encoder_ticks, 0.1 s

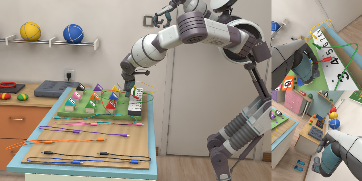R joints 151 95 -90 128 87 -85 34, 523 -457 401, 0 0 -100, 100 0 0, 8, tips 24 38 133, 27 78 136, 8 54 93. L joints -35 126 41 109 131 -28 -65, 673 215 78, 14 1 -99, -12 99 0, 0, tips 24 -49 133, 28 -64 135, 9 -56 79. Torso joints 402. Base. Camera 457 2134 688, 8 -96 -28, -99 -10 5
3767,3125,1028,3504,3041,1075,2430,8,24,38,133,27,78,136,8,54,93,1647,3486,2516,3283,3533,1725,1307,0,24,-49,133,28,-64,135,9,-56,79,402,0,0,2048

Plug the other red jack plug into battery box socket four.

3767,3126,1028,3505,3042,1075,2430,8,24,39,133,27,78,136,8,54,92,1630,3487,2530,3267,3554,1706,1301,0,25,-53,132,28,-61,133,9,-55,79,402,0,0,2048
